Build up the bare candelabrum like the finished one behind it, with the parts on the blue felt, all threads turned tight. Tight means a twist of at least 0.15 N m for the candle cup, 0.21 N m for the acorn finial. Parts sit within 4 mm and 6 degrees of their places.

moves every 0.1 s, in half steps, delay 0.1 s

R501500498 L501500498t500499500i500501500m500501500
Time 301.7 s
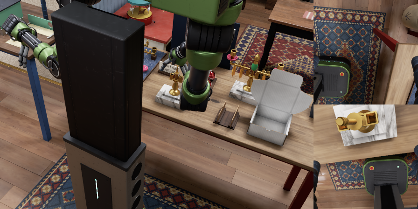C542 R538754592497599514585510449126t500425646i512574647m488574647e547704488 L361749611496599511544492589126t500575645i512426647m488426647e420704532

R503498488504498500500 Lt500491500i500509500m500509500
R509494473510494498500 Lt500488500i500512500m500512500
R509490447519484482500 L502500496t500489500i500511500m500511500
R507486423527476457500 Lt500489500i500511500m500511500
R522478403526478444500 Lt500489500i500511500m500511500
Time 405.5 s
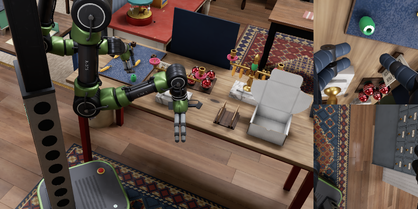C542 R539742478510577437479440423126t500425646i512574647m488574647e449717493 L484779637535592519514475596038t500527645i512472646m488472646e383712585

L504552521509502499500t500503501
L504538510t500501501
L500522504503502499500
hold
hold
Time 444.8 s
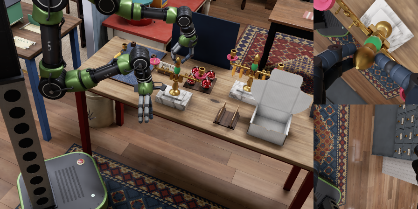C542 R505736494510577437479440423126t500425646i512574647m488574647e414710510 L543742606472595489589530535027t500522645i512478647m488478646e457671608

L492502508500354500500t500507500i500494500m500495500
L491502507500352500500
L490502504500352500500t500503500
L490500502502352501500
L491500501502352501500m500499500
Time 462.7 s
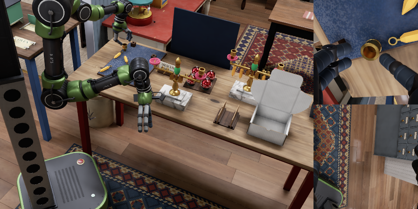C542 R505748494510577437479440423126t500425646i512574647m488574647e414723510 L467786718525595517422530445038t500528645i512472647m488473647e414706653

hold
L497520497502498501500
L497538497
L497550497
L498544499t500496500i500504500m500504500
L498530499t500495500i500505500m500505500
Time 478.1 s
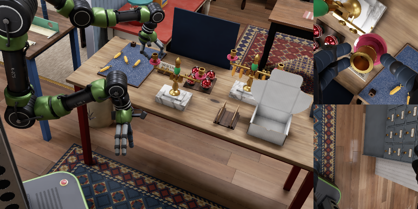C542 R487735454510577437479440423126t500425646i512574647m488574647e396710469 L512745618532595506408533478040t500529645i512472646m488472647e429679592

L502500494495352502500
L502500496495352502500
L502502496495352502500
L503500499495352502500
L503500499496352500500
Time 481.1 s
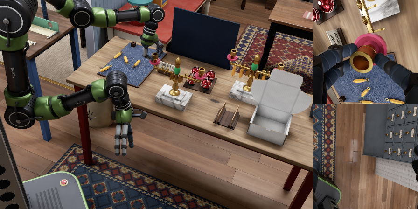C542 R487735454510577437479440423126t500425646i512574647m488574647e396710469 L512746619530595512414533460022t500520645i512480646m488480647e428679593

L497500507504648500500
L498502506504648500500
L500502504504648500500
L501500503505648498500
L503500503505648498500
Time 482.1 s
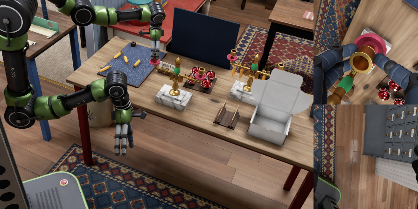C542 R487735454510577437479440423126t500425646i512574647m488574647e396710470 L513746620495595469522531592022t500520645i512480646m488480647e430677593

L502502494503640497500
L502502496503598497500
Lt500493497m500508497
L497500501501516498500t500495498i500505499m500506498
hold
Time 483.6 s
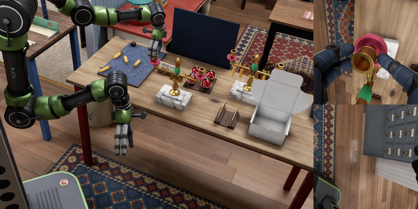C542 R487735454510577437479440423126t500425646i512574647m488574647e396710469 L513746619496595469520531593036t500527645i512474646m488474647e429678593

L490502498497352503500
L491502496497354503500i500499500
L493500495497354501500
L493500495497354501500
L494500493495352502500
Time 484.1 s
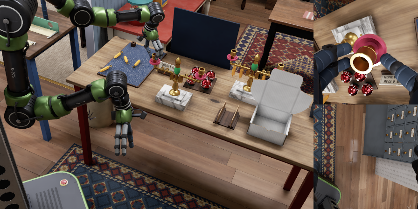C542 R487735454510577437479440423126t500425646i512574647m488574647e396710469 L512746619527594481426533558040t500529645i512472646m488472647e428679593

L496500494495352502500
L498500495495354502500
L498500495495354502500
L501500494495354502500
L502500494495352502500
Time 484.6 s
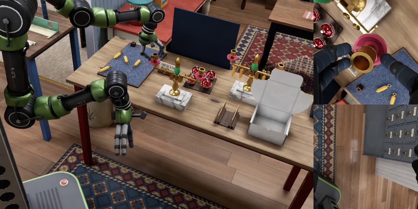C542 R487735454510577437479440423126t500425646i512574647m488574647e396710470 L512746618530595512415532458040t500529645i512472646m488472647e429679592

L502500494495352502500
L502502496495352502500
L503502499495352502500
L504500500495352502500
L504500502496352500500
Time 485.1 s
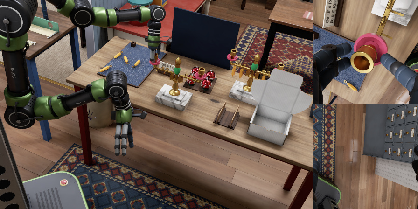C542 R487735454510577437479440423126t500425646i512574647m488574647e396710469 L513746618502596529501529404040t500529645i512472646m488472647e430678593

L504500502496354500500
L503500503496354500500
L502500505496354500500t500498500i500502500m500502500
L499500506497352501500t500497499m500503499
L499500506497362501500t500498500i500503500m500504500
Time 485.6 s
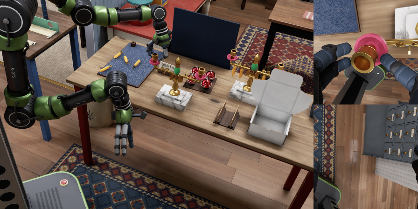C542 R487735454510577437479440423126t500425646i512574647m488574647e396710469 L514746619475596512586528457038t500528645i512473646m488473647e431677593

L499500502498402499500t500490500i500510500m500510500
Lt500499500i500502500m500502500
Lt500494499i500505499m500505499
L496502498500506500500t500501500i500505500m500501500
L497502497502550501500t500501501i500504500m500500501
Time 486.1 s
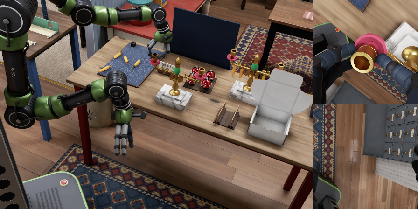C542 R487735454510577437479440423126t500425646i512574647m488574647e396710469 L514746619473596496596528508026t500523645i512479646m488479646e430677593

L496500494503596499500i500499500m500500501
L495500491503632499500t500495499i500501499m500504499
L495502491503644497500t500491497i500505498m500507497
L494502493503648497500t500488496i500508498m500509497
L492502494503648497500i500508498
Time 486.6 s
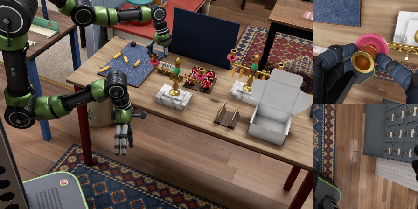C542 R487735454510577437479440423126t500425646i512574647m488574647e396710469 L513746618479596519573528438023t500522645i512481646m488482646e430678592

L490500498503648499500t500490497i500509498m500508498
L490500498503646499500
L491500501503646499500
L490502502503646499500i500508497
L490500502504648500500
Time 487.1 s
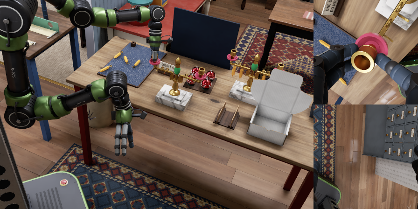C542 R487735454510577437479440423126t500425646i512574647m488574647e396710469 L513746618510595528477530407022t500521645i512482646m488482646e429679592

L491500505504648500500
L491500505504646500500
L493500506504646500500
L495500507504646500500
L497500507504648500500
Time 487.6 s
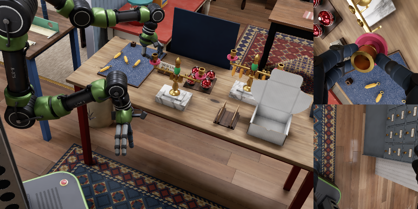C542 R487735454510577437479440423126t500425646i512574647m488574647e396710469 L512746619533594505408533480022t500521644i512481646m488482646e428679593

L498500506504648500500
L499500506504648500500
L500500504504648500500
L500500504505648498500
L501502503505648498500
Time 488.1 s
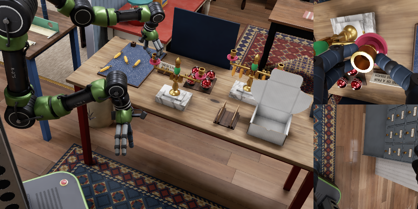C542 R487735454510577437479440423126t500425646i512574647m488574647e396710469 L513746619521594475442533575022t500521644i512481646m488482646e430678593

L504500502505648498500
L504500500505646498500
L503500497503646497500
L503500497503646497500
L503500497503640497500
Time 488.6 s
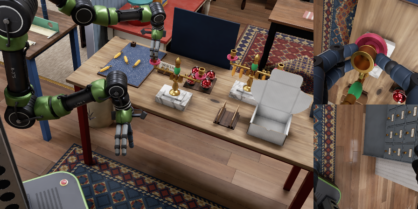C542 R487735454510577437479440423126t500425646i512574647m488574647e396710469 L513746619488595472542531586022t500521644i512482646m488482646e431676593

L502500496502598496500
L499500497500552496500
L496500498499516497500
hold
hold
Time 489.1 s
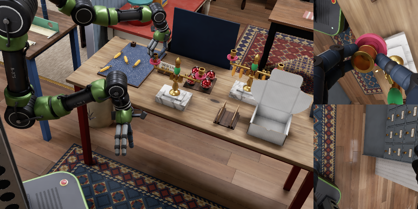C542 R487735454510577437479440423126t500425646i512574647m488574647e396710469 L514746619477596483581528551022t500521645i512482646m488482646e430677593

Lt500493498i500507498m500506498
L496500498498492499500t500498499i500502499m500502499
L494500499497450501500t500501500i500499500m500499500
L493500501497404501500t500502500i500498500m500498500
L492500503497368501500t500503500i500496500m500497500
L490502502497356501500t500503500i500495500m500496500
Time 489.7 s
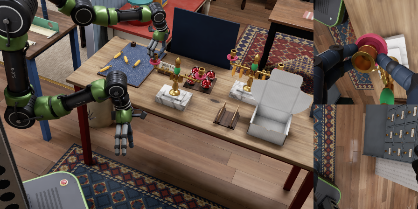C542 R487735454510577437479440423126t500425646i512574647m488574647e396710469 L513746619484595475558530576027t500524645i512480646m488480647e430677593

L491500501496352500500t500506500i500493500m500492500
L491500501495352502500t500504500
L492502499497352503500
L492502499497354503500
L493502495497354503500t500500501
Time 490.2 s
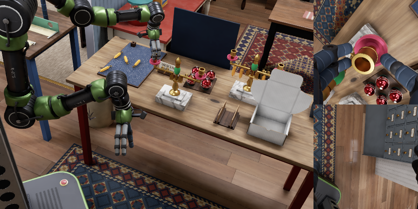C542 R487735454510577437479440423126t500425646i512574647m488574647e396710469 L513746619516594472458533585039t500529645i512473646m488472647e429678593

L493500495497354503500
L494500493497352503500i500499500
L496500494497352503500
L497500492495352502500
L499500493495354502500
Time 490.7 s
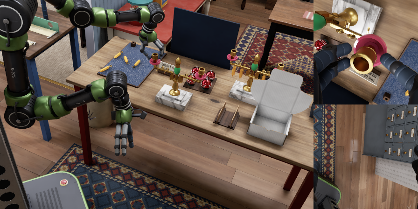C542 R487735454510577437479440423126t500425646i512574647m488574647e396710469 L512746618533594499406533499040t500529646i512472646m488472647e429679592

L501500494495354502500
L502500496495354502500
L502500496495352502500
L502500496495352502500
L503500497495352502500
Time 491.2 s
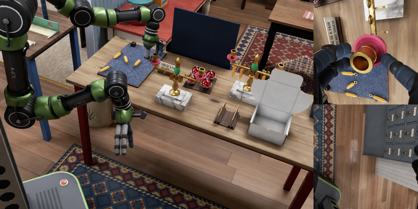C542 R487735454510577437479440423126t500425646i512574647m488574647e396710469 L513746618516595526459530414040t500529646i512472646m488472647e429678592

L503500499496352500500
L504502502496352500500
L503502503496354500500
L503502503496354500500
L502500505496354500500t500498500i500502501m500502500
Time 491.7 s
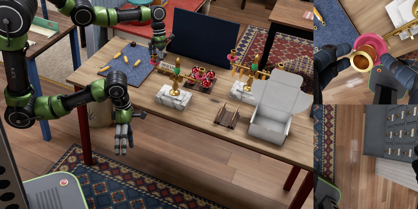C542 R487735454510577437479440423126t500425646i512574647m488574647e396710469 L514746618483596523560528425040t500529646i512472646m488472647e430677593

L500500504496352500500t500496499i500502500m500503500
L500500504497360501500t500496500i500502500m500503500
L501500503498402499500t500489500i500510500m500511500
L500500500500450500500t500497500i500502500m500502500
Lt500493498i500506499m500505499
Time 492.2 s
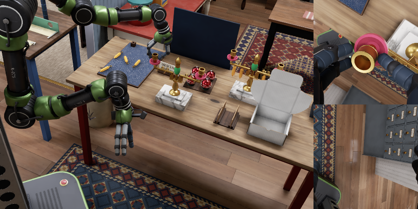C542 R487735454510577437479440423126t500425646i512574647m488574647e396710469 L514746619472596497596528505027t500522646i512478647m488478647e431677593

L496500498500506500500t500491496i500507498m500506498
L495500496501550498500t500494497i500505498m500504498
L493500495503598499500t500492498i500506499m500505499
L492500492503632499500t500492498
L492500492503644499500t500490497i500506498m500505499
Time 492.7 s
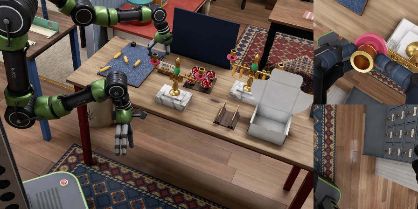C542 R487735454510577437479440423126t500425646i512574647m488574647e396710469 L514746618473596507593528475023t500521645i512480646m488481646e430677593

L492500492503648497500t500489496i500507498m500506498
L492500494503648497500t500488496
L491500496503648499500
L490500498503648499500t500489497i500508498
L489500500503648499500
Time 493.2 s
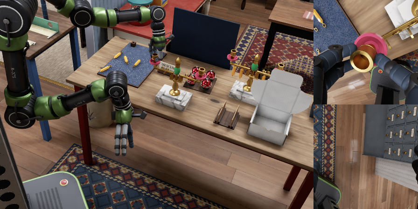C542 R487735454510577437479440423126t500425646i512574647m488574647e396710469 L513746618497596529520529406022t500520644i512480646m488481646e429679592

L490500502503648499500
L492500503504646500500
L492500503504646500500
L494500504504646500500
L494502504504648500500
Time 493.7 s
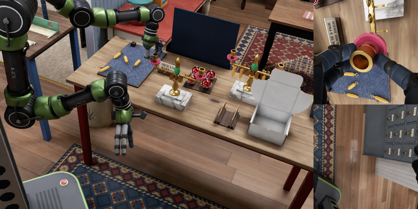C542 R487735454510577437479440423126t500425646i512574647m488574647e396710469 L512746618527595518425532442022t500520645i512479647m488481646e428679592

L496502505504648500500
L498502506504648500500
L499500506504648500500
L502500505504648500500
L503500503505648498500
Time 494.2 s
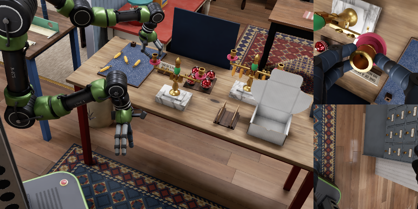C542 R487735454510577437479440423126t500425646i512574647m488574647e396710469 L512746619530594485415533542022t500520645i512479647m488481646e429678593

L504500502505648498500
L504500502505648498500
L504500500505646498500
L504500500503646497500
L503500497503646497500t500491497i500509497m500507498
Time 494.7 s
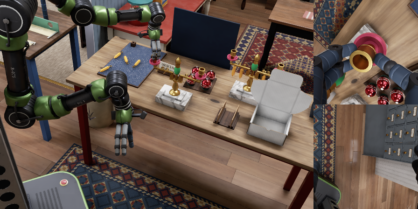C542 R487735454510577437479440423126t500425646i512574647m488574647e396710469 L513746619502595469501531595022t500520645i512479647m488481646e430677593

L503500497503648497500
L502500494503640497500
L502500496503598497500
L499500497502550496500
hold
